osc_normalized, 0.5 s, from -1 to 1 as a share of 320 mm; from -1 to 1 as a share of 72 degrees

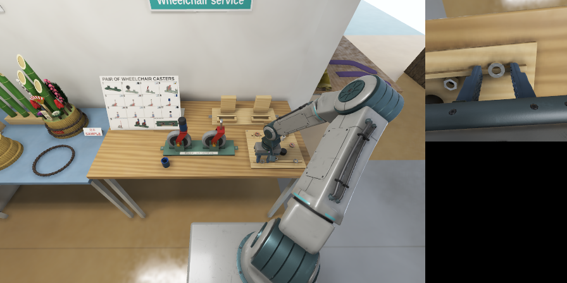R 509 -103 20, 0 0 -100, 0 100 0, 40. Base. Head 0 51. Camera 0 150 799, 63 0 -78, 0 -100 0

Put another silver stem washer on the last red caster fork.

[0.000, 0.002, -0.001, 0.000, 0.000, 0.000, 1.00, 0.000, 0.000, 0.000, 0.000, 0.000]
